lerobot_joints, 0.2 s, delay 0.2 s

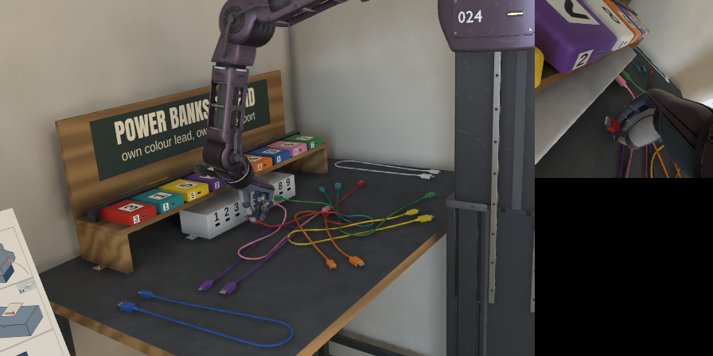R joints 26 78 -105 72 -81 50 -7, 53 -527 870, -2 0 -100, -100 2 2, 7, tips 11 29 104, 20 50 106, 5 47 105, -9 36 47, -18 35 42. Torso joints 873. Base. Camera 996 246 1322, -76 -59 -29, -59 80 -9
{"j1.pos": 26.0, "j2.pos": 78.0, "j3.pos": -105.3, "j4.pos": 72.5, "j5.pos": -80.9, "j6.pos": 50.0, "j7.pos": -7.2, "grip.pos": 9, "thumb_x.pos": 11.2, "thumb_y.pos": 28.8, "thumb_z.pos": 104.5, "index_x.pos": 20.4, "index_y.pos": 50.3, "index_z.pos": 105.6, "middle_x.pos": 5.2, "middle_y.pos": 46.9, "middle_z.pos": 105.5, "ring_x.pos": -8.9, "ring_y.pos": 36.3, "ring_z.pos": 46.6, "little_x.pos": -18.5, "little_y.pos": 35.4, "little_z.pos": 42.4, "t1.pos": 873.0, "forward.pos": 0.0, "left.pos": 0.0, "turn_left.pos": 0.0}

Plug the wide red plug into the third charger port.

{"j1.pos": 26.0, "j2.pos": 78.1, "j3.pos": -107.1, "j4.pos": 76.9, "j5.pos": -93.5, "j6.pos": 46.3, "j7.pos": -4.2, "grip.pos": 0, "thumb_x.pos": 16.2, "thumb_y.pos": 42.8, "thumb_z.pos": 99.5, "index_x.pos": 17.7, "index_y.pos": 37.1, "index_z.pos": 100.5, "middle_x.pos": 5.2, "middle_y.pos": 45.4, "middle_z.pos": 105.1, "ring_x.pos": -9.1, "ring_y.pos": 36.5, "ring_z.pos": 46.4, "little_x.pos": -18.1, "little_y.pos": 35.4, "little_z.pos": 42.4, "t1.pos": 872.9, "forward.pos": -0.1, "left.pos": 0.0, "turn_left.pos": 0.0}
